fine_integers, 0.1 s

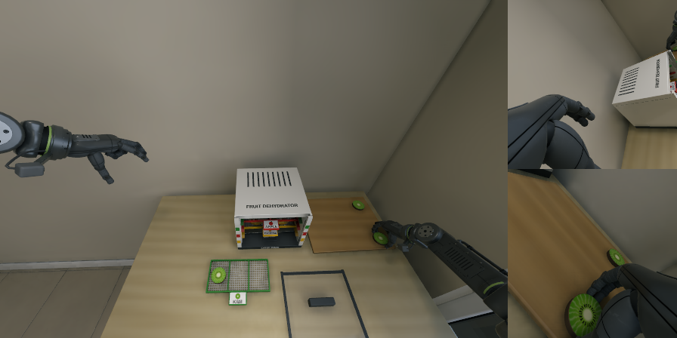R 477 -527 25, 0 0 -100, 99 17 0, 53, tips 13 5 105, 20 70 105, 5 70 105, -8 34 55, -18 33 50. L 482 296 422, 14 -15 -98, -68 70 -21, 77, tips 13 6 104, 20 -84 105, 5 -84 105, -8 -33 55, -18 -33 50. Base. Camera 137 -3 718, 74 -3 -67, -4 -100 0
47740,-52681,2474,-20239,-24005,9,5253,1291,467,10484,1959,6971,10524,521,6988,10548,-790,3352,5507,-1808,3264,4973,48207,29553,42218,-11395,28296,-3019,7670,1301,562,10449,1985,-8354,10530,540,-8382,10540,-797,-3343,5536,-1796,-3259,4975,0,0,0

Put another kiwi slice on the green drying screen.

47739,-52684,2475,-20238,-24003,8,4539,1291,679,10484,1959,6469,10524,521,6485,10548,-789,3353,5515,-1798,3265,4980,48215,29544,42218,-11393,28291,-3025,7666,1316,619,10406,1980,-8428,10530,542,-8416,10542,-802,-3373,5477,-1799,-3286,4971,-3,-8,2
